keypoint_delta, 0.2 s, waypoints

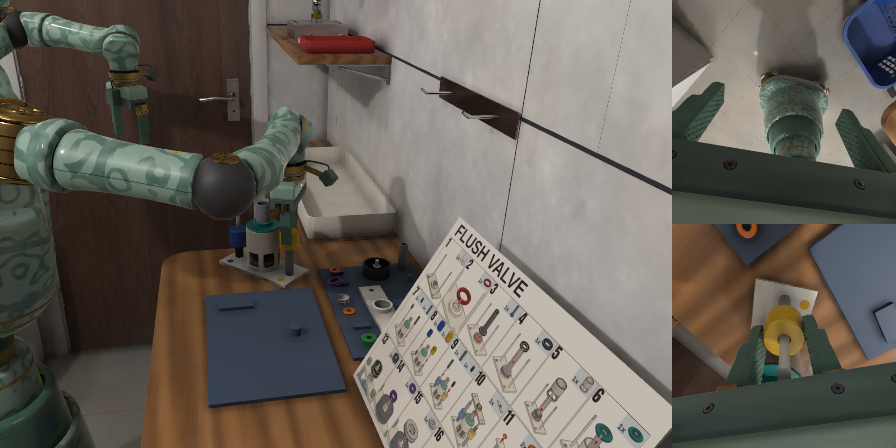R -78 494 1063, 0 100 0, -16 0 -99, 37. L -489 393 1398, 0 100 0, 73 0 -68, 110. Base. Camera 594, 1 40 91, 100 -3 0

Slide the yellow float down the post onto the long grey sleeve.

R500502500501501507499500491 L500500500 B500500500
